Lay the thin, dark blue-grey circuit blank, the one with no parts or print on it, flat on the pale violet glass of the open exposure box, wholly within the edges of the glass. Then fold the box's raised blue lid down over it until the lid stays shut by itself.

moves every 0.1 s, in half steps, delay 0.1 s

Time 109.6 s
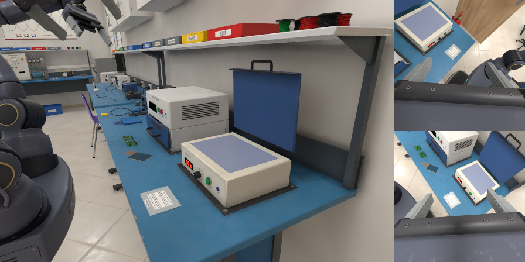C518 R449482373525561575596474489110e382483285 L414483464555568452455476414110e315468458

hold
R502498511501498502500
R505498525502498503500
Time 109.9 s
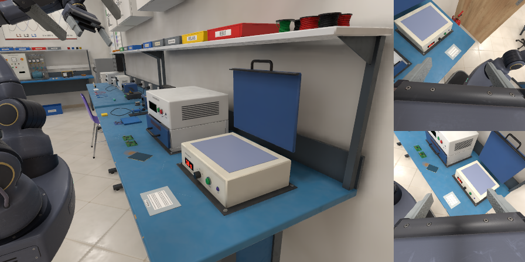C518 R449482373525561575596474489110e382483285 L414483464555568452455476414110e315468458

R510498554504496507500
R513500583506492510500
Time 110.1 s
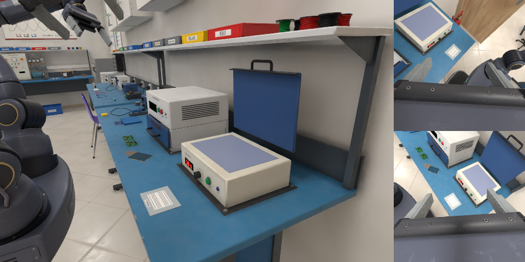C518 R450482376523561576596476490110e383482286 L414483463555568452455476414110e315468458

R515504602506490515500
R515506614507492517500
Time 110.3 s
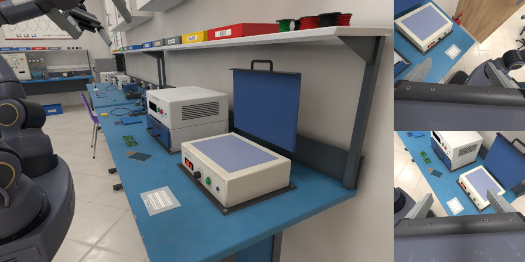C518 R451482386518561578598480493110e387478289 L414483464555568452455476414110e315468458

R510512617506494518500
R503518614506494518500
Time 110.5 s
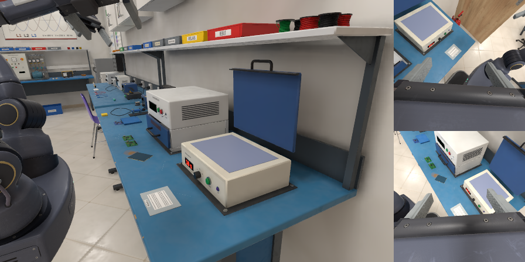C518 R453483398512560579599487495110e393472295 L414483464555568452455476414110e315468458

R498526612505496516500
R494532610505498516500
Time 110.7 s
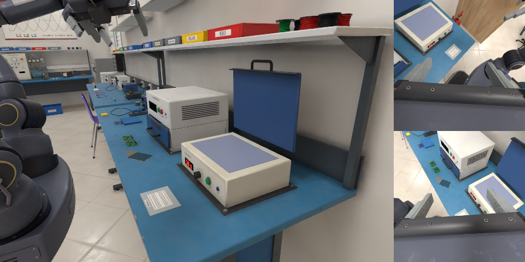C518 R453485410507560580600494497110e399467302 L414483464555568452455476414110e315468458

R485542606503500517500
R481550599502500515500
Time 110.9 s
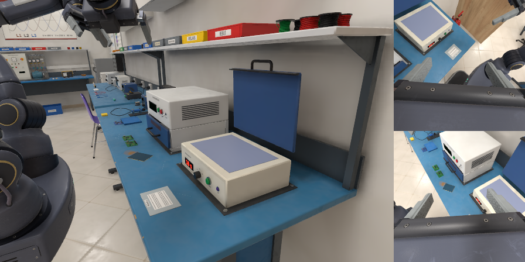C518 R452489422503559581600499497110e405464309 L414483464555568452455476414110e315468458

R474560596501502513500
R470568589499504514500
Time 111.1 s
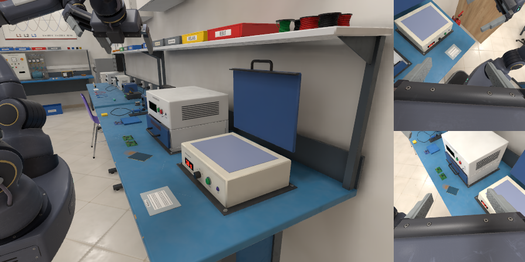C518 R450495432499559581600505497110e409461316 L414483464555568452455476414110e315468458

R465576580499504514500
R464580574498504513500
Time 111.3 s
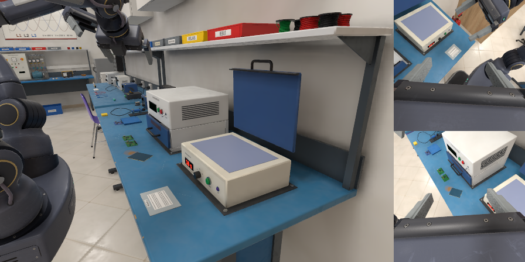C518 R448502441498560580599510495110e413460323 L414483464555568452455476414110e315468458

R463586568497506511500
R462588561496508509500
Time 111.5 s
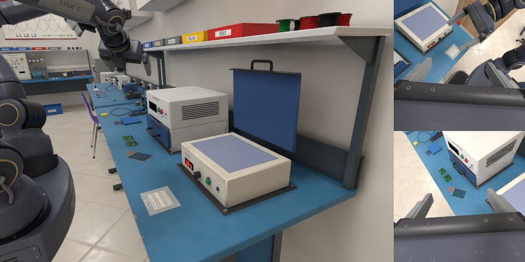C518 R444511449496560580599515494110e416459330 L414483464555568452455476414110e315468458

R460592558495508507500
R459596553494510506500
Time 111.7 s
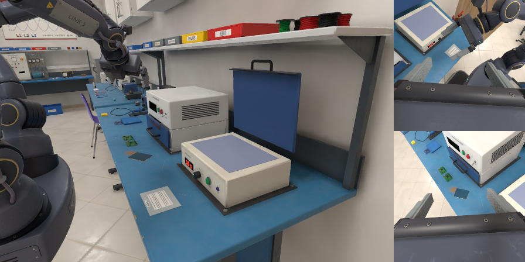C518 R440521456496562579598518490110e419459337 L414483464555568452455476414110e315468458

R462594550494510506500
R465596548493510504500
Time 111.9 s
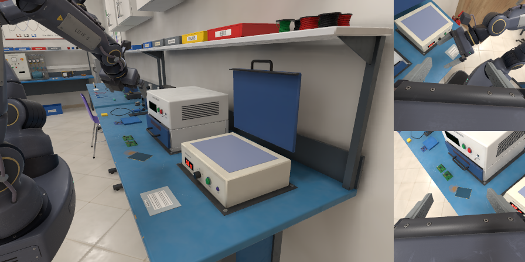C518 R436531462498564577597520486110e421459346 L414483464555568452455476414110e315468458

R467598547492510502500
R470598547491512501500
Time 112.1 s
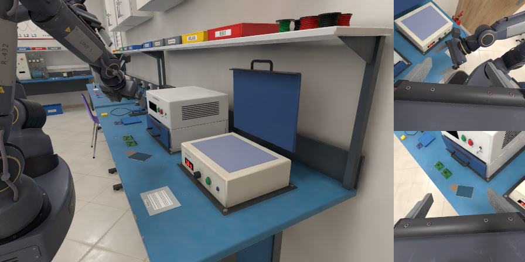C518 R433541467500566575596521482110e422460355 L414483464555568452455476414110e315468458

R475596549493514500500
R477600552492514498500
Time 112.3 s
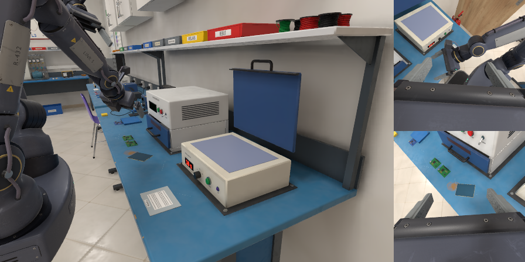C518 R430552472503568573595520477110e421461366 L414483464555568452455476414110e315468458

R483598554493514495500
R487596554491516492500
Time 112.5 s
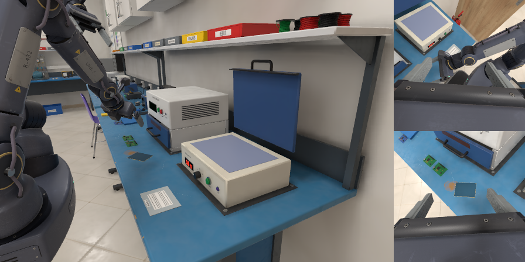C518 R428562478507571570594519472110e419465378 L414483464555568452455476414110e315468458

R493598555491516489500
R497598555492516486500e423572607
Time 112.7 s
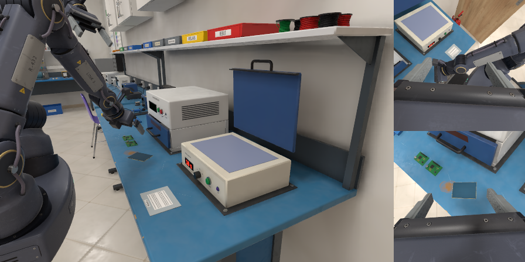C518 R427573484513573567593515466110e412470390 L414483464555568452455476414110e315468458

R504594546492514486500
R508584537494512485500 L500498496
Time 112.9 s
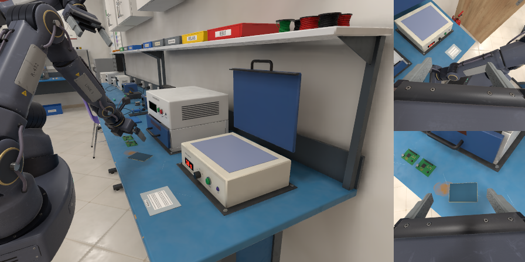C518 R426583490520574564591509460110e404477402 L414483464555568452455476414110e315468458

R508564526496510486500
R505544513497508490500
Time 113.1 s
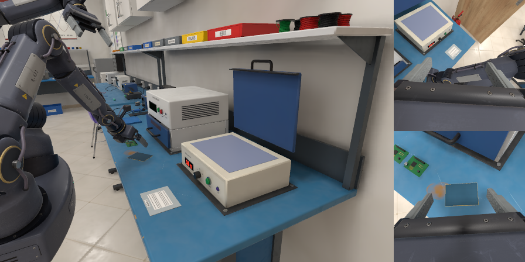C518 R427590493525574562590505458110e397485410 L414483464555568452455476414110e315468458

R503520505500504496500
hold
